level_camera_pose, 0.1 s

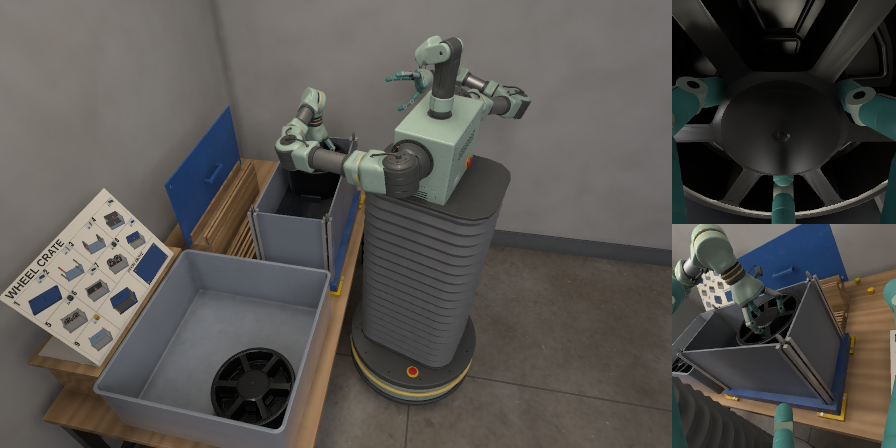R 217 767 1615, -96 13 -26, -2 86 51, 142, tips 0 -82 146, 71 41 146, -71 41 146. L -98 942 1400, 0 100 0, -31 0 95, 81, tips 0 47 146, 43 -25 146, -41 -25 146. Base. Camera 1892, -2 68 73, 100 3 0
R554692654404513474498586551142t500500500i500500500m500500500 L475736600500600500469500595081t500500500i500500500m500500500 B500500500

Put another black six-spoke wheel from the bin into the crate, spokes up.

Rt500499501 L476736600500600500469500595066t500484497i477512494m523511494
